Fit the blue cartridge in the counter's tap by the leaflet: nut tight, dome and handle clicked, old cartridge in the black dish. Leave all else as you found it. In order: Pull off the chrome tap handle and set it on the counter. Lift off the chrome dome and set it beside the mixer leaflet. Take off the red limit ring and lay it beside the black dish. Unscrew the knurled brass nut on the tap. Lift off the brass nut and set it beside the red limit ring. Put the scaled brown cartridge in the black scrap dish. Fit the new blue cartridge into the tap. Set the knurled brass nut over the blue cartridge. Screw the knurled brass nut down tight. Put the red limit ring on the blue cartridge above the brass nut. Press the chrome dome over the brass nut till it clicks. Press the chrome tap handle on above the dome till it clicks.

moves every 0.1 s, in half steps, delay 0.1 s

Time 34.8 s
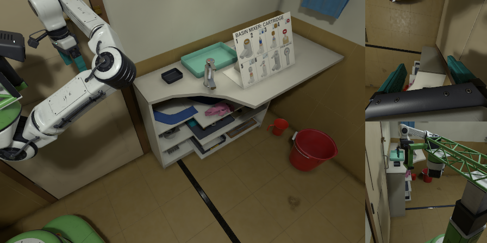C550 R390620425501600500422501562094e449586373

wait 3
Re503496500
hold
Re504492502
Re506490501
R499500498e506486501
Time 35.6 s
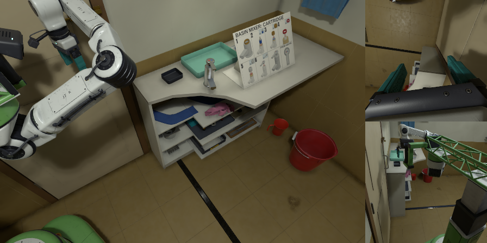C550 R390620426501600500422501562094e450585373

Re506488501
Re506486501
Re507486502
R500500500e507484502
Re507482502
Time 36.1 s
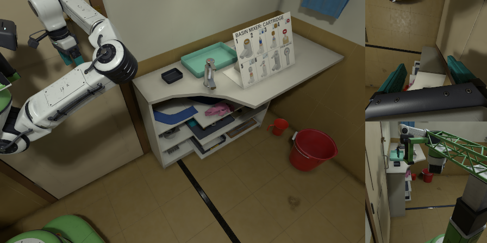C550 R390620425501600500422501562094e451581374

Re507480502
Re507480502
Re507480502
Re507480502
Re505478503
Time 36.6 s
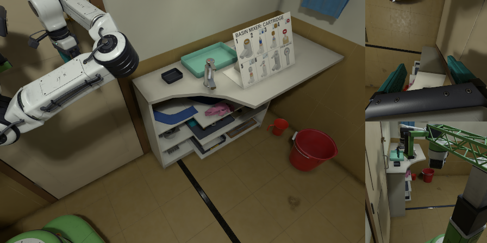C550 R390620425501600500422501562094e453576374

Re505480503
Re505480503
Re505480503
Re505478503
Re503478503
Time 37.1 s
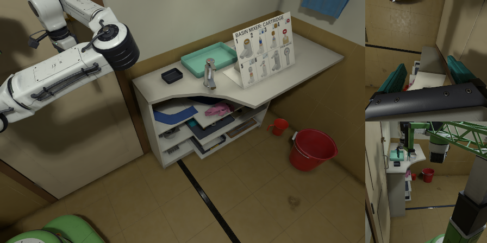C550 R390620425501600500422501562094e455570375

Re503482503
Re503484503
R498498501e503482503
Re503482503
Re503482503
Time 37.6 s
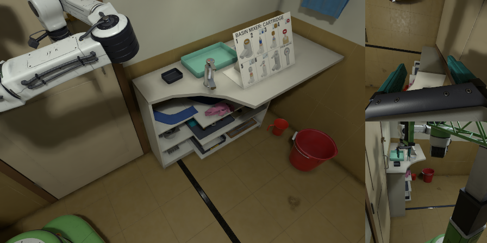C550 R390620426501600500422501562094e456565376

Re503484503
Re501486502
Re501490502
hold
R500496500e502488499
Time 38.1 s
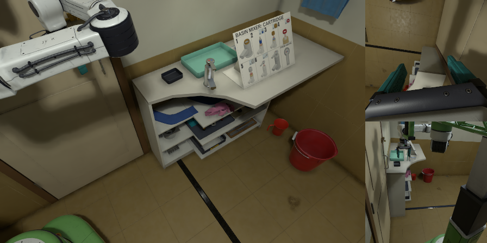C550 R390620426501600500422501562094e456561377

Re500490500
Re502490499
hold
Re502498499
hold
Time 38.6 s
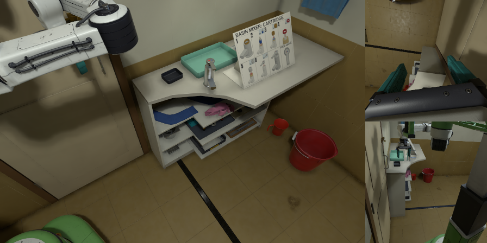C550 R390620426501600500422501562094e456559377

hold
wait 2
B501498501
B503494503
B504490504
B505487506
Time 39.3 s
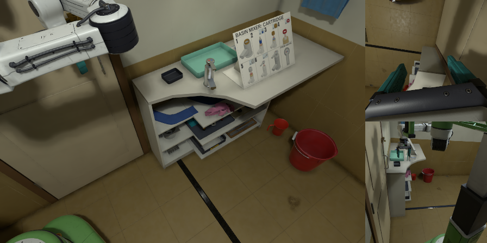C550 R391620426501600500421501562094e457559377

B507484508
B509480509
B510476511
B511473513
B513470514
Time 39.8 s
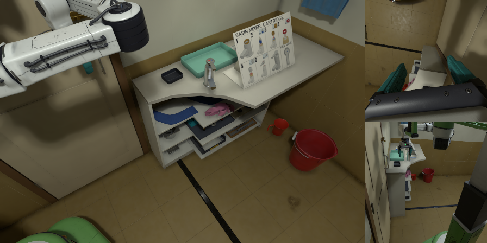C550 R397620425501600500419501559094e465559378

B515467515
B516464517
B517461518
B518458520
B520456521
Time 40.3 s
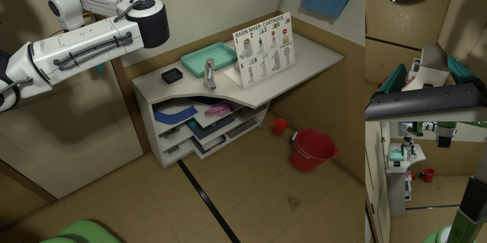C550 R408620425501600500416501554094e478559382

B521453522
B522450523
B523448524
B524446525
B525444527
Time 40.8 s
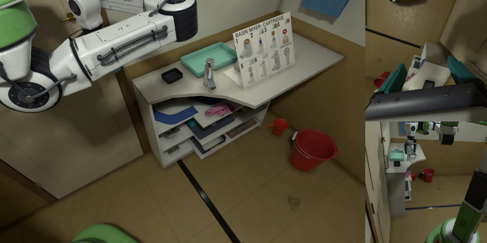C550 R423620425501600500411501547094e497559389

B526442528
B527440528
B528439528
B528438529
B529437530
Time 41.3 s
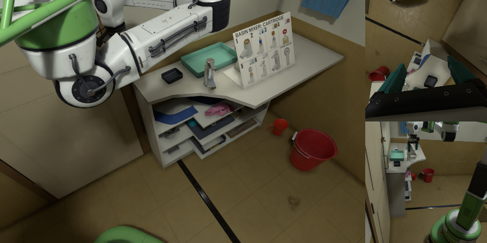C550 R442620428501600500407501537094e520559400

B529435531
B529434531
B530434531
B531434531
R500500500 B531433531
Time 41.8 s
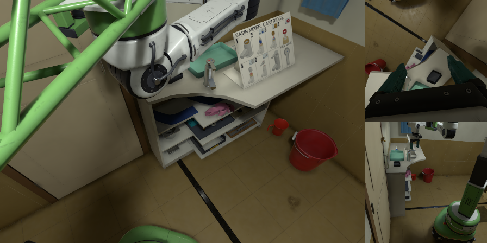C550 R463620433501600500403501525094e543559415

B530433531
B530434532
B530434532
B530434531
B529435530
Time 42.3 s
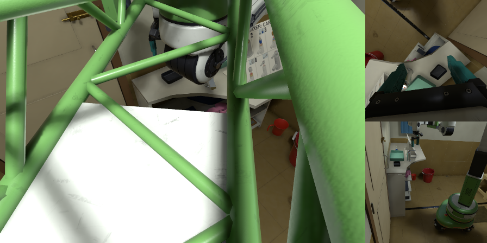C550 R483620441501600500401501513094e564559433

B529436530
B529437530
B528438530
B527438529
B526437524
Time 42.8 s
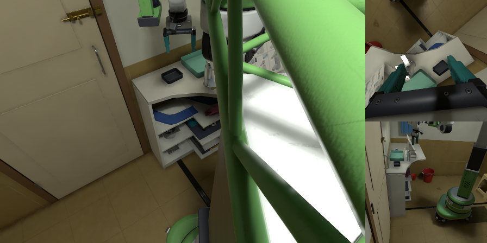C550 R497619449501600501400501500094e584560452

B523438521
B522449524
B522458517
B524454525
B524451527
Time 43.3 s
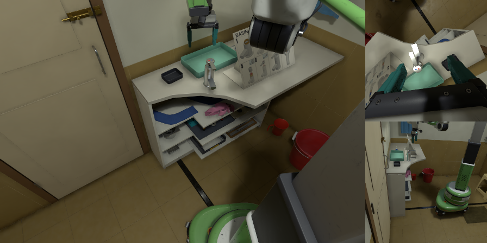C550 R517620461501600500400501491094e599559471

B522451525
B520454523
B518457520
B517460518
B518462520
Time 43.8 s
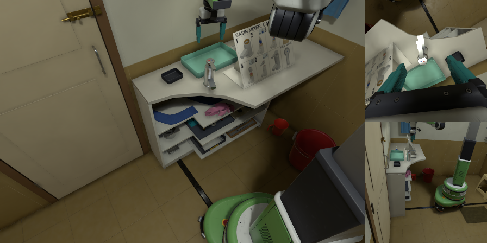C550 R528620472501600500401501483094e608559487

B514466516
B510472512
B510474508
B511477509
B513480505
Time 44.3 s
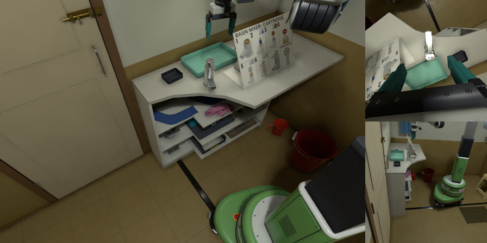C550 R536619475500600501403500476094e611559498

B507485507
B504489507
B502493506
B501497504
hold
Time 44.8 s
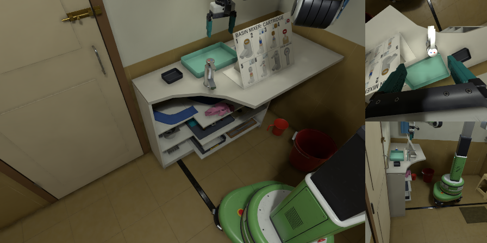C550 R539619481500600500403501475094e614560506

hold
hold
hold
hold
hold
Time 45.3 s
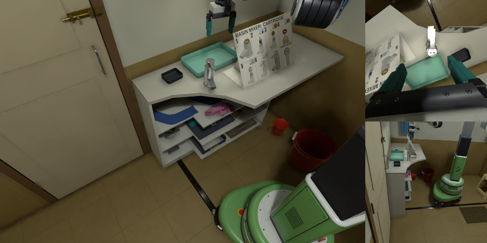C550 R538619480500600501403501474094e613560506

R488526510500502500480
R478550518500504500500
R472572520500508500500
R471584521500512500500
R475588520498514501500
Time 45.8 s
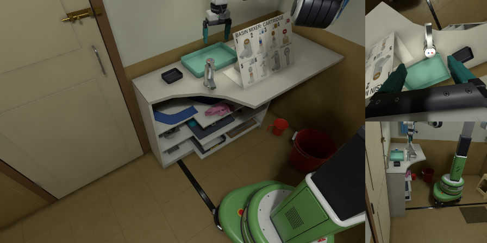C550 R534630483500600501402501479089e610565506

R480586516498514501500
R486582511500512500500
R489578509500508500500
R494574505
R496568501
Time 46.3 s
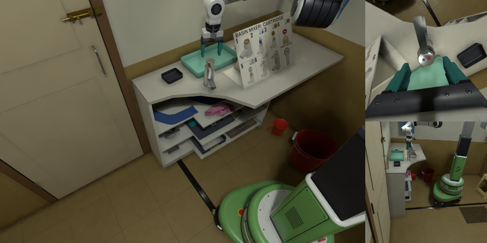C550 R531652487500600500401500489074e606578506

R496560501e521532491
R497550503
R497530503
hold
R497504503
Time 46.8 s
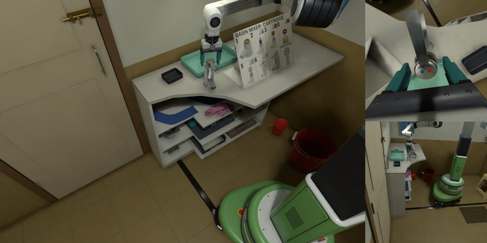C550 R531663486500600500401500489074e606586505

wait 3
R497506503
R495506504
R495506504
hold
hold
R497500500500500500460
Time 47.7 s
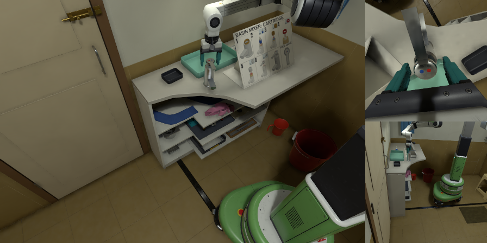C550 R531664487500600500401500489074e605586505

R497498500500500500460
R498498501500500500460
hold
hold
R497504503500502500460
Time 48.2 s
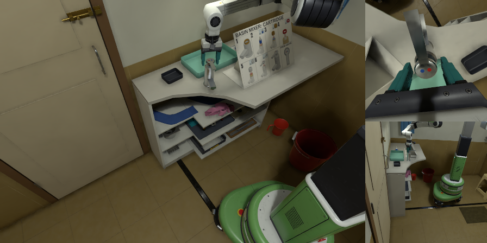C550 R531663487500600500401500488061e606586505

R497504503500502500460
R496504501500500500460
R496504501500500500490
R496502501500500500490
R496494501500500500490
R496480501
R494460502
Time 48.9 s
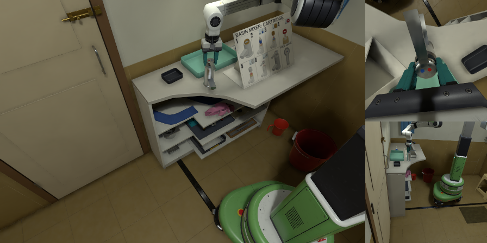C550 R531663487500600500401500489044e606586505

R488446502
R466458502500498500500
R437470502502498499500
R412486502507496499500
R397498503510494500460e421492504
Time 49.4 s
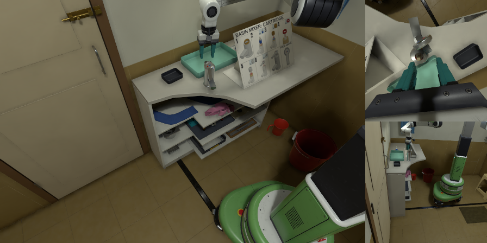C550 R524651486500600501401500488044e599579507

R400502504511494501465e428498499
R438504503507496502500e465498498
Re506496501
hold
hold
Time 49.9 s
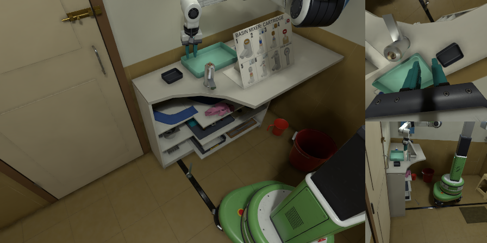C550 R506651487499600507401500485023e581579507

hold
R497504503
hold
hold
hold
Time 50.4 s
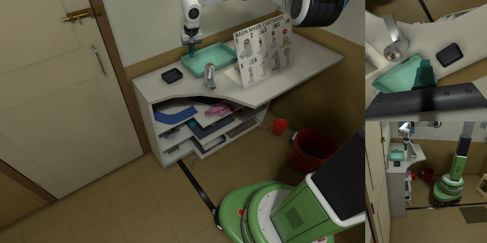C550 R506651487499600507401500484000e581580507

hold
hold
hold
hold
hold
